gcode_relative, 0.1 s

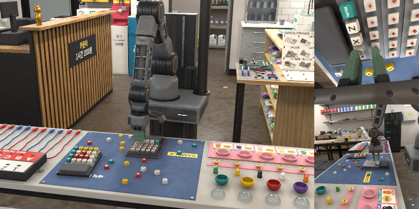R 380 -16 47, 0 0 -100, 100 9 0, 20. Base. Camera 1700 434 651, -91 -26 -31, -28 96 0

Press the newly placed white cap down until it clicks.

G91 G1 X0.6 Y-0.3 Z-8.2
